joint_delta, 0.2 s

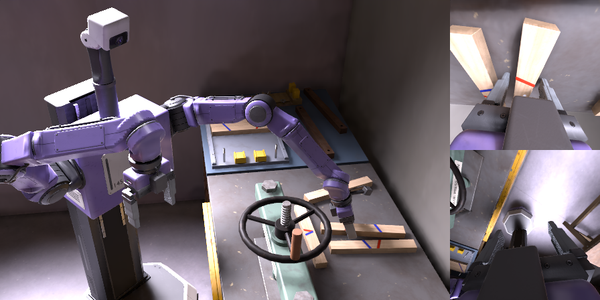R joints 152 32 55 83 3 -127 84, 470 -187 460, 0 0 -100, 0 -100 0, 94. L joints 109 29 5 59 136 37 27, 638 501 20, 27 21 -94, -62 79 0, 62. Torso joints 645. Base. Camera 1165 -674 1197, -57 60 -57, 73 68 -1

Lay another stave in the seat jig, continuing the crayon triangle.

L499503503499501500497468
